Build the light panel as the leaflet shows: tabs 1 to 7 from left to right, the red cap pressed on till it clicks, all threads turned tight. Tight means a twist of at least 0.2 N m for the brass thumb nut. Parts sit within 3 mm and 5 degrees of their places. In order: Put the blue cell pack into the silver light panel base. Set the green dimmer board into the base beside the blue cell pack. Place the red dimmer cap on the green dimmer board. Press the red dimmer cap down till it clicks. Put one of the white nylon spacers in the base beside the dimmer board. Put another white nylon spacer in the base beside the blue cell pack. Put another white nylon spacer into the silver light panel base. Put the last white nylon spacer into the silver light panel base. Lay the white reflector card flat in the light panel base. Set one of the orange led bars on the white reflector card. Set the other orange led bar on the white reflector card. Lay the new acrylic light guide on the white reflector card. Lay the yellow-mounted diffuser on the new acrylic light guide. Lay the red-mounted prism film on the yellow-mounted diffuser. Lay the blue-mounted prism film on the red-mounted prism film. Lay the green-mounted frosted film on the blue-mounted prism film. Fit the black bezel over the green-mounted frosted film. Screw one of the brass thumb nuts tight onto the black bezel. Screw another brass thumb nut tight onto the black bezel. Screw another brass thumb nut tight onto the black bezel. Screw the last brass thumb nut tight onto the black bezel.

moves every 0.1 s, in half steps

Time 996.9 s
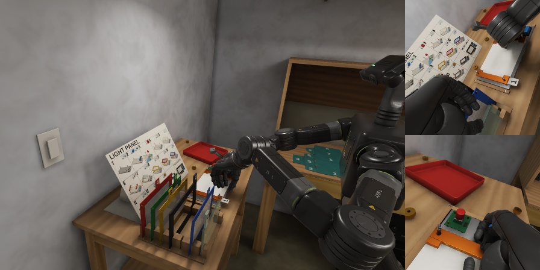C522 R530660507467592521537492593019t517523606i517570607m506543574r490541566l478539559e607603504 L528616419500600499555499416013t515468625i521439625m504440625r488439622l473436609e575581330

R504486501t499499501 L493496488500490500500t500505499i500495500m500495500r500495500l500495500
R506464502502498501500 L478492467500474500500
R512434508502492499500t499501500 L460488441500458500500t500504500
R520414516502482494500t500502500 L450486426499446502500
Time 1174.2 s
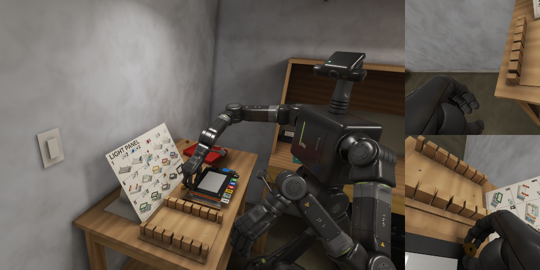C522 R497651467500600501433501426016t513531624i524562625m505562625r490542556l478542551e549588554 L537634372500600500593500537018t515470625i521437625m504436626r487436621l473435609e617633355

R502498501500514500500
R502496501500514500500
R502496501500516500500
R502498501500514500500
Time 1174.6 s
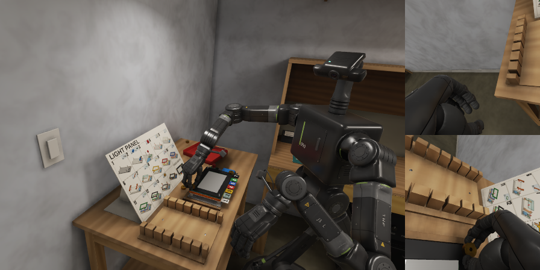C522 R497651467500600501426501432016t513531624i524562625m505562625r490542556l478542551e549588553 L537634372500600500593500537018t515470625i521437625m504436626r487436621l473435609e617633355

R502498501499514502500
R502498501499514502500t509525491m501486494r500501499
R502498501500516500500
R502498501500516500500
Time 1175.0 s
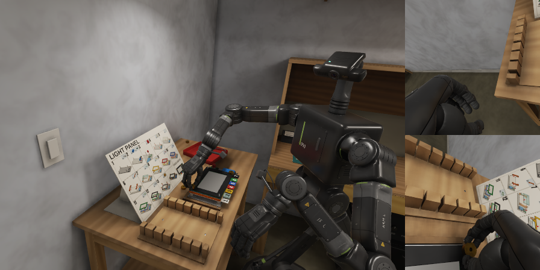C522 R497651467500600500421500438016t514531624i524561625m506563625r490543556l478542551e549589553 L537634372500600500593500537018t515470625i521437625m504436626r487436621l473435609e617633355

R502498501500514500500
R502498501500514500500t509524491m499486494
R502498501500514500500
R502498501500516500500
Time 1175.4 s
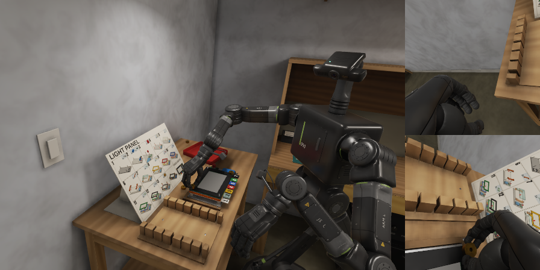C522 R497651467500600500415500447016t514531624i524561625m505562625r490543556l478542551e549590552 L537634372500600500593500537018t515470625i521437625m504436626r487436621l473435609e617633355

R501498502500514500500e497496495
R501498502500514500500
R501496502500518500500
R502496501500528500500
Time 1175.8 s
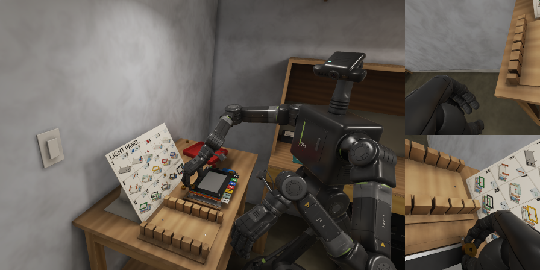C522 R497651467500600500411500454016t515531624i524561625m505562625r490543556l478542551e548590551 L537634372500600500593500537018t515470625i521437625m504436626r487436621l473435609e617633355

R502496501499534502500
R502496501499530502500
R501496502500522500500
R501496502500516500500
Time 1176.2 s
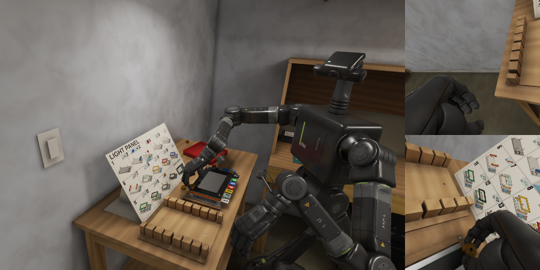C522 R497650467500600500404500472016t515531624i524561625m505563625r490543556l478542551e548591548 L537634372500600500593500537018t515470625i521437625m504436626r487436621l473435609e617633355

R501498502500514500500t508523492i497491497
R501498502500514500500
R501498502500500500500
hold
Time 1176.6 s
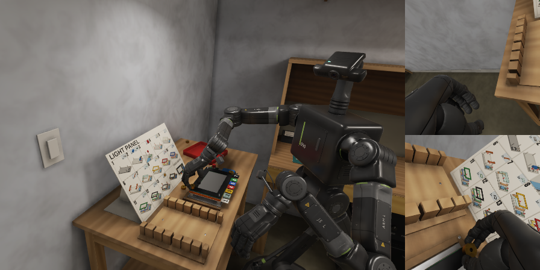C522 R497651466500600500403500477016t515531624i523561625m505563625r490543556l478542551e547591547 L537634372500600500593500537018t515470625i521437625m504436626r487436621l473435609e617633355

hold
hold
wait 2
R501498502500508500500
R501498502500512500500
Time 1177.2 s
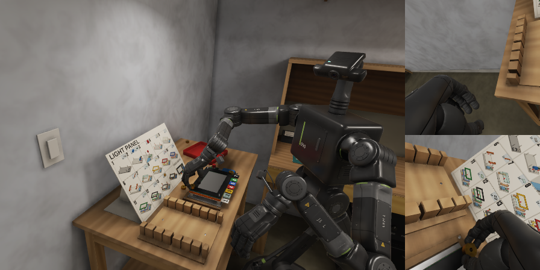C522 R497650466500600500403500476016t515531624i523562625m505563625r490543556l478542551e547591547 L537634372500600500593500537018t515470625i521437625m504436626r487436621l473435609e617633355

R501498502500516500500
R501498502500516500500
R501498502499514502500
R501498502500496500500
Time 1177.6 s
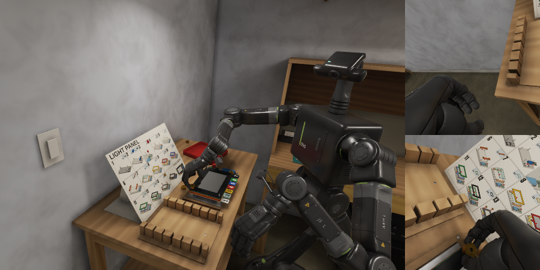C522 R497651466499600500401499485016t515531624i523561625m505563625r490543556l478542551e547592546 L537634371500600500593500537018t515470625i521437625m504436626r487436621l473435609e617633355

hold
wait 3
Rt504514496i499495498m501491496
Rt501502500i500499500m500498500
Rt500499500i500501500m500501500
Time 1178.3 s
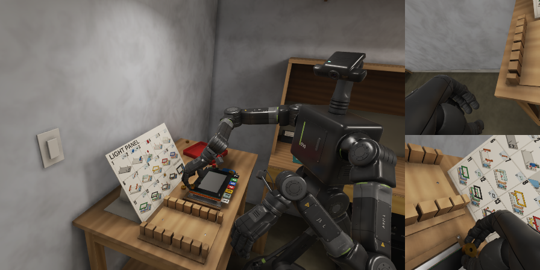C522 R497650467500600501402500481017t515530625i524562625m505563626r490543556l478542551e547592546 L537634372500600500593500537018t515470625i521437625m504436626r487436621l473435609e617633355

Rt500499500i500502500m499501500
Rt501499500i499502500m500502500
Rt501498500i499502500m500502500
Rt500494500i500506500m501506500r500498502l500499502
